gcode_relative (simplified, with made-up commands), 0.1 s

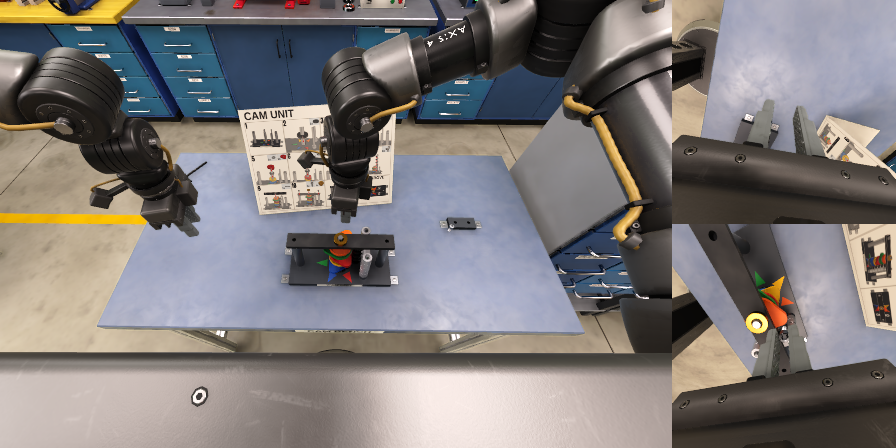R 450 -22 1049, 0 -1 -100, 99 -15 0, 12. L 415 305 1060, 0 0 -100, 98 19 0, 25. Base. Head 0 57. Camera 120 1 1523, 54 0 -84, 0 -100 0

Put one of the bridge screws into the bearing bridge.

T1 G91 G1 X-6.9 Y23.4 Z1.0 A0.4 B0.0 C4.0 S0.4
T2 G91 G1 X0.2 Y5.6 Z-2.9 A-0.4 B0.0 C1.6 S25.1
